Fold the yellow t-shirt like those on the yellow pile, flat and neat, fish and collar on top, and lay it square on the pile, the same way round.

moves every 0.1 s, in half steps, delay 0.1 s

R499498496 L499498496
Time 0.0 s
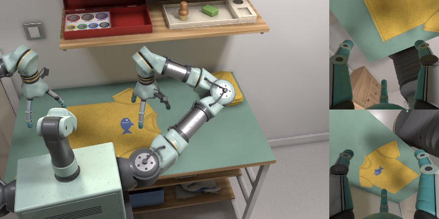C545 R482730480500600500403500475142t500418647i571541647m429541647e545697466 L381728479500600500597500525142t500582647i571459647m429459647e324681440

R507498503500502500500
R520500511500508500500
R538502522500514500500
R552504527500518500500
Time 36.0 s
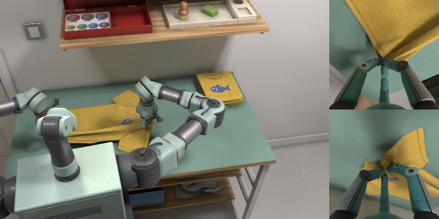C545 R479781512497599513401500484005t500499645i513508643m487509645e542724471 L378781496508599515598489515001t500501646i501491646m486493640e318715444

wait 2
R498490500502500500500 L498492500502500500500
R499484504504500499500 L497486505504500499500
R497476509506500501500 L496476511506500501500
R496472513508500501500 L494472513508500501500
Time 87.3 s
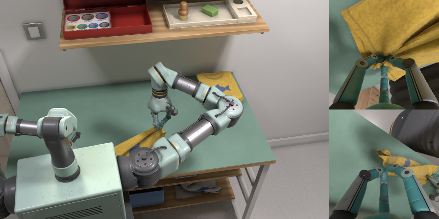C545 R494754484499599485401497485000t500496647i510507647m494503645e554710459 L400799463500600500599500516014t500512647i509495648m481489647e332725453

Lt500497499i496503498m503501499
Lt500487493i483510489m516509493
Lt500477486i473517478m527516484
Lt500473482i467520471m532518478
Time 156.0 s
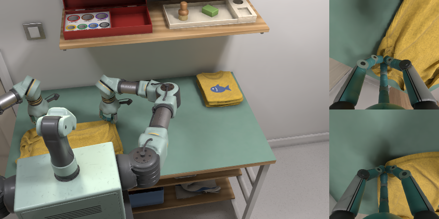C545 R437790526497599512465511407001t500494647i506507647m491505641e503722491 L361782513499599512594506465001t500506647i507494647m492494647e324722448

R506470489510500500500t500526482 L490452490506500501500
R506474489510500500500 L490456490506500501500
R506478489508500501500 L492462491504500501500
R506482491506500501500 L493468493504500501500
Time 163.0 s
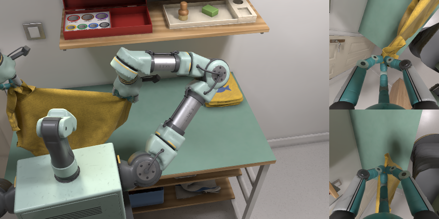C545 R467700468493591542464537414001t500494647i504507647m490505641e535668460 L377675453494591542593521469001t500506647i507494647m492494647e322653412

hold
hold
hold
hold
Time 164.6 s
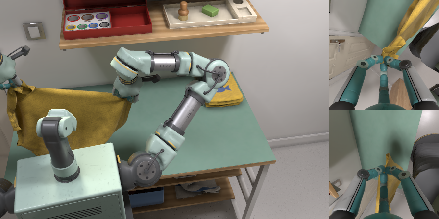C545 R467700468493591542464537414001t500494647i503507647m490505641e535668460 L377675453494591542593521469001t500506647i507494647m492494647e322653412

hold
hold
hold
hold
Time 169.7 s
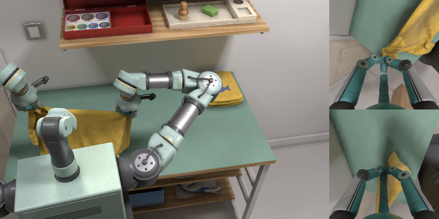C545 R464743491495594534464530412001t500494647i503507647m489504641e536695474 L373725481493592539593520470001t500506647i507494647m492494647e314688434

R494512544515500503500 L492526544508500501500
R493510542514500501500 L491522542508500501500
R495508540514500501500 L491520540509500503500
R494506536513500502500 L492518536509500503500
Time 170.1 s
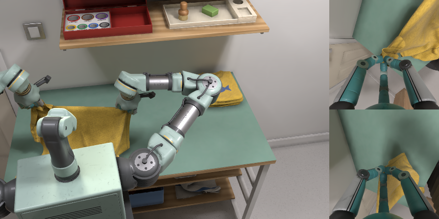C545 R463745499493591541463536414001t500494647i503507647m489504641e536698474 L371730489493590544593522471001t500506647i507494647m492494647e314692435

R495504531513500502500 L493516532508500501500
R497502529511500502500 L495512527506500501500
R496500525509500503500 L494510523506500501500
R499500514506500501500 L497506515
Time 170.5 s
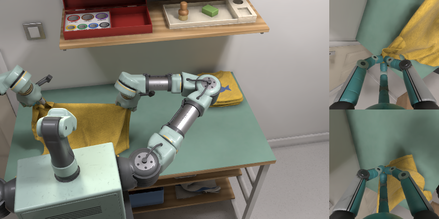C545 R462747506493588548463542417001t500494647i502507647m489504641e536700475 L370733496492588548593524472001t500506647i507494647m492494647e314695437

R499498504
hold
hold
hold
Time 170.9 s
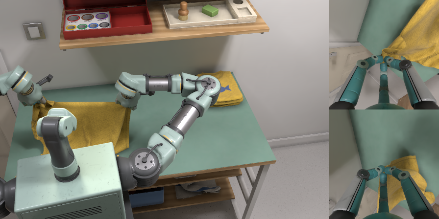C545 R462747508492586550463544418001t500494647i502507647m489504641e536700475 L370735498491587549593525472001t500506647i507494647m492494647e314696437

R500498498
hold
hold
hold
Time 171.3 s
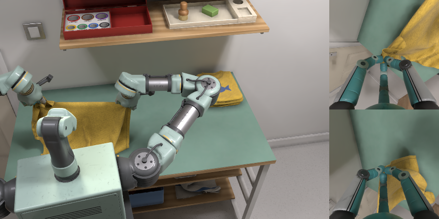C545 R462747508492586550463544418001t500494647i502507647m489504641e536700475 L370735498491587549593525472001t500506647i507494647m492494647e314696437

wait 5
R499500504 L497502507502500500500
R496504513502500500500 L497508515
R494510521504500501500 L494516525
R493514528e491510508 L493520532502500500500
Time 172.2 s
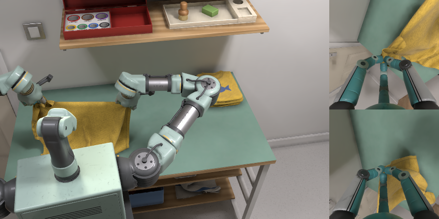C545 R461747509492586550463544418001t500494647i502507647m489504641e536701475 L370735499492586550593525472001t500506647i507494647m492494647e314697437

R492516532504500501500e493508507 L491526538504500501500
R492518536504500501500 L491530542
R491522540506500501500 L490534546504500501500
R489524543506500501500 L489536551504500499500
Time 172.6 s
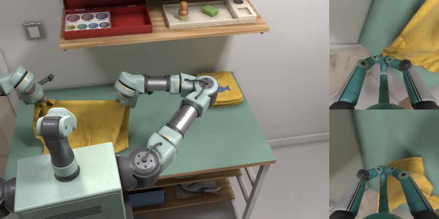C545 R460750514492585552462545419001t500494647i502507647m489504641e534702476 L368739505491586551593526472001t500506647i507494647m492494647e315700439

R488524547506500501500 L487540553504500499500e511548518
R488528547506500501500 L488542555504500499500e513546518
R489530551 L488546559504502501500e518546521
R489534551504500501500 L488548559504500501500
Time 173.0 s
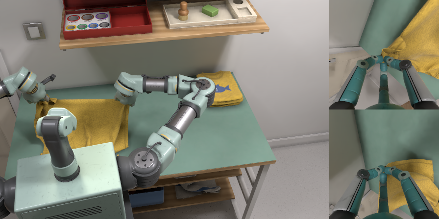C545 R458755523491583555462548421001t500494647i502507647m489504641e532706478 L366747515492585552593526473001t500506647i507494647m492494647e317707442

R489532553504500501500 L487550561
R489534551 L487550561
R489536551 L487554561502500500500
R489534551 L487554561
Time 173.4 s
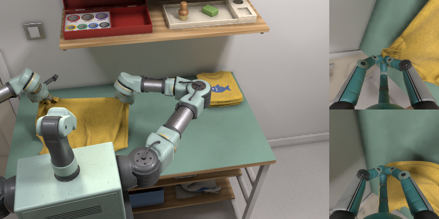C545 R456762532491582556462549422001t500494647i502507647m489504641e529710480 L364756526491584553593527473001t500506647i507494647m492494647e320714446

R490536548 L487554561
R490536548 L486554559
R490538546502500500500 L488554557
R490536545 L489552555
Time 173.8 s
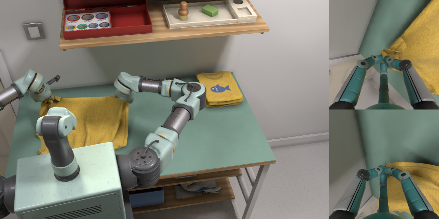C545 R455768542491582556462549422001t500494647i502507647m489504641e525715483 L362766538491584553593526473001t500506647i507494647m492494647e326720449

R489536543 L489552553
R493534540 L488548549
R492532536 L490548545
R493530532 L491544540
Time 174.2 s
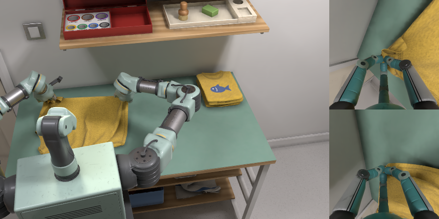C545 R453775550491582556462550422001t500494647i502507647m489504641e521720485 L360776548491584553593526473001t500506647i507494647m492494647e333726453

R493528528 L492540536
R494526525 L493534532
R496522521 L495530527
R497516517 L494524521
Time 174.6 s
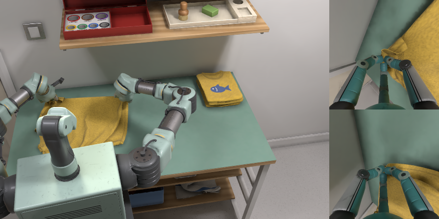C545 R452781555491582557462550422001t500494647i502507647m489504641e517723486 L359783555492584553593526473001t500506647i507494647m492494647e340730456

R497510509 L496514513
hold
hold
L497496494502500500500
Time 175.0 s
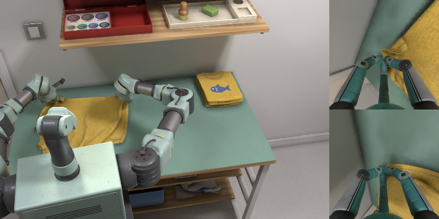C545 R452784558491582557462550422001t500494647i502507647m489504641e516725486 L359787558491584553593527473001t500506647i507494647m492494647e345732458

hold
R500496498
hold
hold
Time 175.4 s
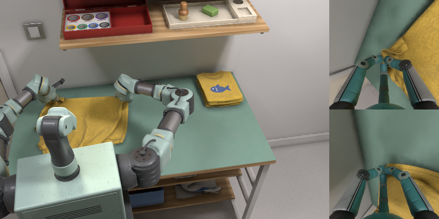C545 R451783558491582557462550422001t500494647i502507647m489504641e516725486 L358787558492584554593527473001t500506647i507494647m492494647e345732458

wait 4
R500496498498498502500 L497500496
R500496498495494507500 L498502498
R502496498492492512500 L498508500
R502496498488490514500 L498510502
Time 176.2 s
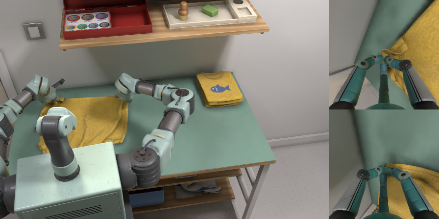C545 R451783558488583555463548420001t500494647i502507647m489504641e516725486 L358787558492584554593527473001t500506647i507494647m492494647e345732458

R501496496484488515500 L499514504
R500496498483486517500 L497516505500500502500
R502496498483486519500 L497518505
R502496498483488521500 L495518505
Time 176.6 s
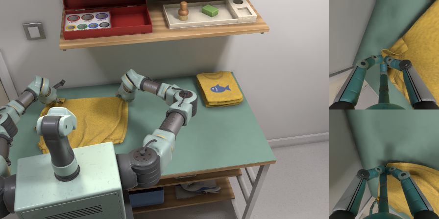C545 R451783558476585546465537414001t500494647i502507647m489504641e519726485 L358791560491584554592527473001t500506647i507494647m492494647e348733459

R502496498483488521500 L497518507
R500496498483488521500 L497516505
R500496498485488519500 L497516505
R500496498485490519500 L496514503
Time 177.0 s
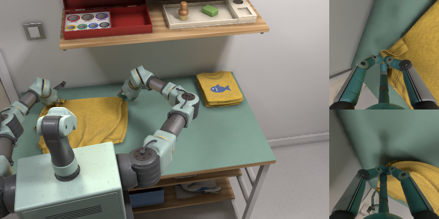C545 R451783558463586535467523409001t500494647i502507647m489504641e520728484 L357794562491584554592527473001t500506647i507494647m492494647e352735460

R499496496488492514500 L496512501
R499496496490494512500 L498508498
hold
R499496496497498505500
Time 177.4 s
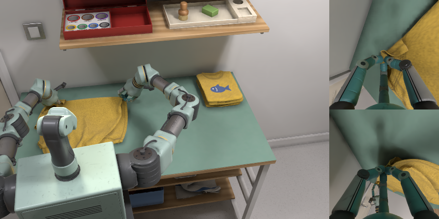C545 R451783558454584527470514406001t500494647i502507647m489504641e520730484 L357797563491584554592527473001t500506647i507494647m492494647e357736461

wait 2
R500496498 L499496492
hold
Lt500478485i473517477m527517477
Lt500496494i491507490m510507490
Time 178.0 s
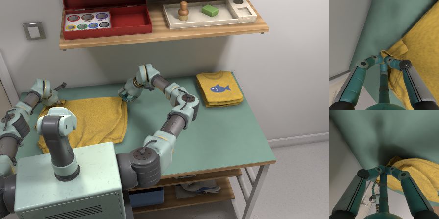C545 R451783558452584526470513405001t500494647i502507647m489504641e520730484 L357797563491584554592527473001t500506647i507495647m492494647e358736461

Lt500517499i513494498m488494498
Lt500522500i521489500m480489500
Lt500527501i523487502m477487502
Lt500514501i513492502m487492502
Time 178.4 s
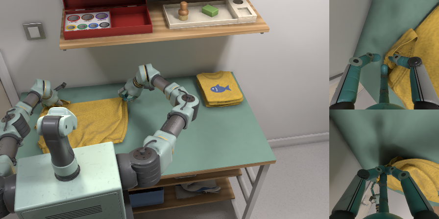C545 R451783558452584526470513405001t500494647i502507647m489504641e520730484 L357797563491584554592527473032t500524646i521488646m479488646e358736461

Lt500505500
Lm500500501
Lt500498499i496502499m503502499
Lt500494499i492505498m508505498
Li492505498
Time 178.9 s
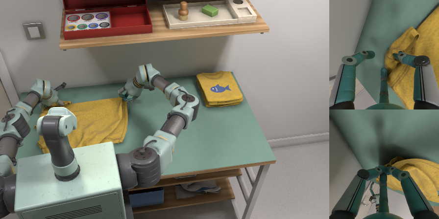C545 R451783558452584526470513405001t500494647i502507647m489504641e520730484 L357797563491584554592527473048t500533646i527484646m473484646e358736461

hold
Li498501500
hold
Lt500500501i501499501m499499501
hold
Li501499501
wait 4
L500494488
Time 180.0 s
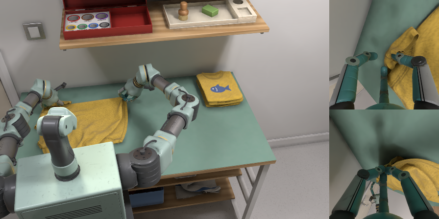C545 R451783558452584526470513405001t500494647i502507647m489504641e520730484 L357797563491584554592527473037t500528646i522487646m478487646e358736461

hold
hold
hold
hold
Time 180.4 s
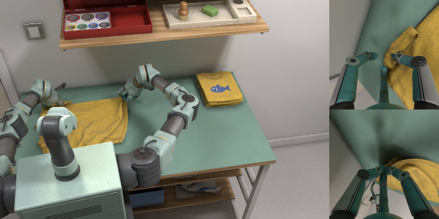C545 R451783558452584526470513405001t500494647i502507647m489504641e520730484 L357797563491584554592527473037t500528646i522487646m478487646e356736461

hold
L501492492
L501486492
L500478490498500500500
L502472487
L503468483496500499500t500505500i506497500m494497501
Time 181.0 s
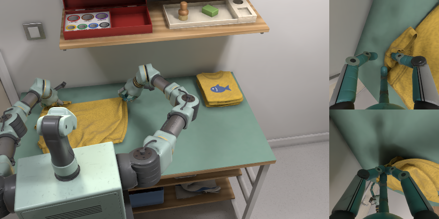C545 R451783558452584526470513405001t500494647i502507647m489504641e520730484 L357795562491584553592527473037t500528646i522487646m478487646e355735461

L504466479496500499500
L508464476493500497500
L509462472
L515460469493500497500e482486499
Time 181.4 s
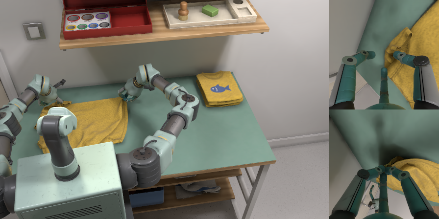C545 R451783558452584526470513405001t500494647i502507647m489504641e520730484 L358790560491586551593526472048t500533646i528484646m472484647e351732460

L516458465491498496500e481486495
L525458459489496494500
L530458452488492490500
L537460447488490488500
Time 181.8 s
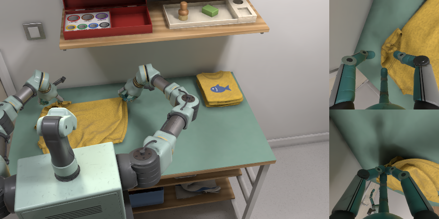C545 R451783558452584526470513405001t500494647i502507647m489504641e520730484 L361784555493588547593523472049t500533646i528484646m472484647e345729459

L539462444487488486500
L541466444487488486500
L539470446488488488500
L534474451488490490500
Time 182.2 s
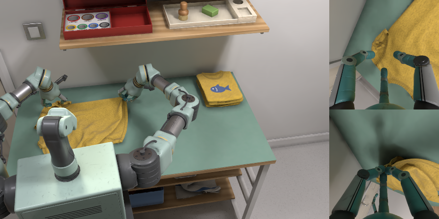C545 R451783558452584526470513405001t500494647i502507647m489504641e520730484 L369777545497592540597513478049t500533646i528484646m472484647e341725457

L527478461490492492500
L515486473
L508490486497498496500
L501496494
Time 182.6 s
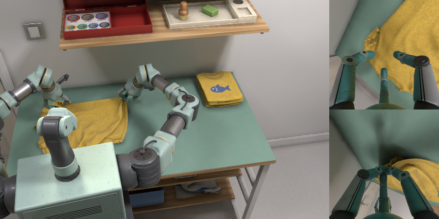C545 R451783558452584526470513405001t500494647i502507647m489504641e520730484 L373774539499594535598508482049t500533646i528484646m472484647e339723457

hold
hold
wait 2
L500498500
hold
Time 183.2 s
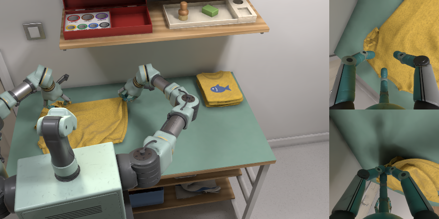C545 R451783558452584526470513405001t500494647i502507647m489504641e520730484 L373774539500594535598507482049t500533646i528484646m472484647e339723457

L498498500
L498498498
hold
hold
L510496488498496498500m501501500
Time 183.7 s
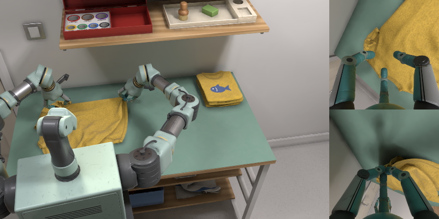C545 R451783558452584526470513405001t500494647i502507647m489504641e520730484 L373775539500594535598507482049t500533646i528484646m472484647e339723457

L523496480497494496500t500495499i494504498m507504498
L537494471495490495500t500498500i498501500m501501500
L547492465495490493500t500495499i494504498m507504498
L554492460494488491500t500501501i501499501m498499501
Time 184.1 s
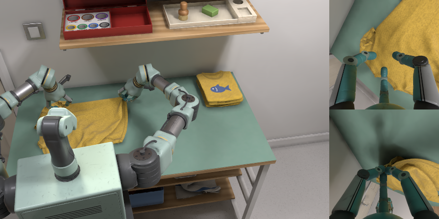C545 R451783558452584526470513405001t500494647i502507647m489504641e520730484 L378774536500595533599505485042t500530646i525486646m475486646e339723457

L559492457494486491500t500501501i502499501
L565494454492484489500
L569494453490484490500e526512510
L573494452490482490500
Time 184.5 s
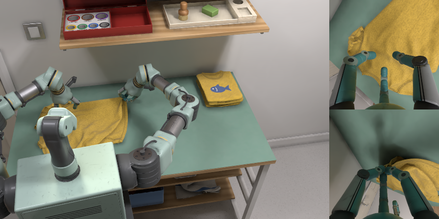C545 R451783558452584526470513405001t500494647i502507647m489504641e520730484 L388774529503596529600499494044t500530647i526485646m474485647e341723458

L577496452490482490500
L579496451488480490500
L581498451488480492500
L581496455488480492500
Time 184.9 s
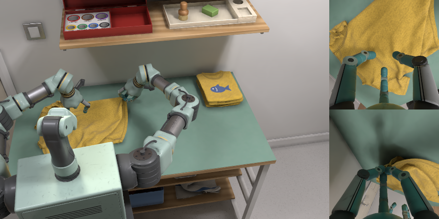C545 R451783558452584526470513405001t500494647i502507647m489504641e520730484 L402773521506597524600493505044t500531647i526485646m474485647e346724460

L584498457488480492500
L588504460486478492500
L593512461484478493500
L595522463485476495500
